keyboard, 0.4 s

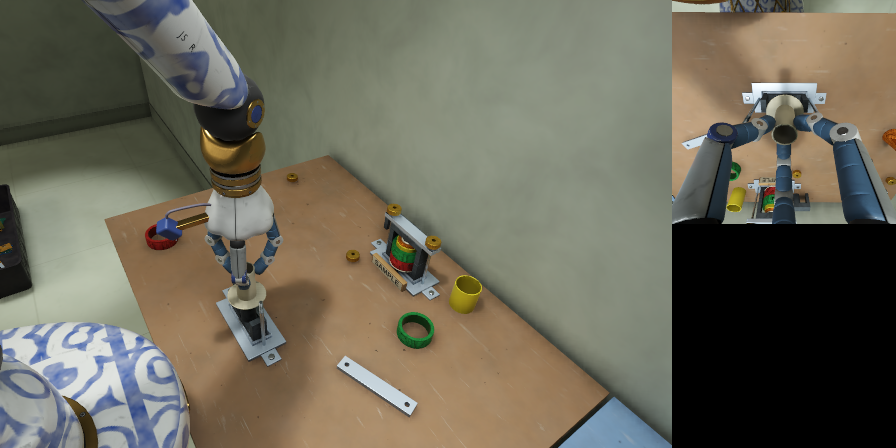R -104 458 442, 0 100 -1, -7 1 100, 24, tips 0 -20 146, 18 10 146, -17 9 146. Base. Camera 1430, 4 64 77, 100 -6 0

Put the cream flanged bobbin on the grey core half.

> f9 x15
